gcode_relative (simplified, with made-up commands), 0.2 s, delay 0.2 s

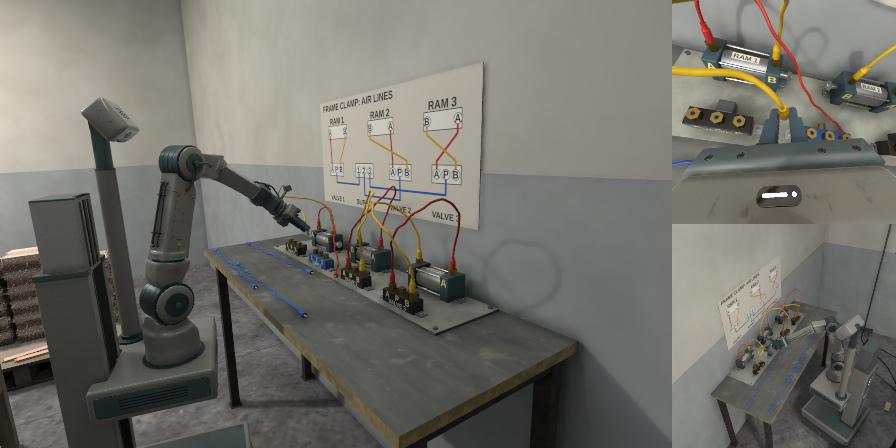R 531 323 132, 74 14 -66, 39 -89 25, 14. Base. Camera 227 -1091 429, 29 94 -20, 95 -30 -4

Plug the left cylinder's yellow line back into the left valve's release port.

G91 G1 X-6.1 Y24.5 Z-6.0 A5.0 B0.2 C-3.1 S0.0
